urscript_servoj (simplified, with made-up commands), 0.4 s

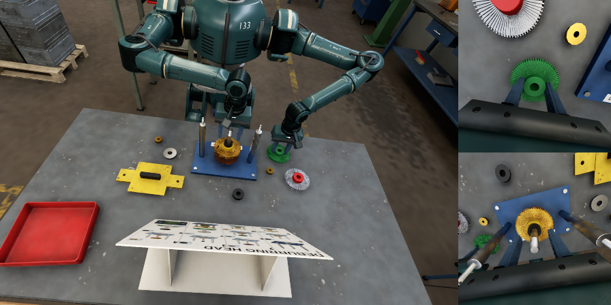R joints 94 5 -92 87 -86 88 -99, 420 56 153, -1 0 -100, 1 -100 0, 53. L joints 94 66 -119 124 -103 69 -121, 350 277 27, 0 0 -100, 0 -100 0, 41. Torso joints 432. Base. Camera 949 25 713, -63 5 -78, -7 99 12
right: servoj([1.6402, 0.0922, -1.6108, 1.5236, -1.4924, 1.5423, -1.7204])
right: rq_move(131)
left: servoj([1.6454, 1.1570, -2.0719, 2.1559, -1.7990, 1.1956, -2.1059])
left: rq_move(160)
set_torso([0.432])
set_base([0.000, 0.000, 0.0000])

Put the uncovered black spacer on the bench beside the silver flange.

right: servoj([1.5943, 0.0887, -1.6477, 1.5256, -1.5361, 1.4989, -1.7151])
left: servoj([1.6437, 1.1562, -2.0727, 2.1559, -1.8013, 1.1940, -2.1043])
left: rq_move(118)
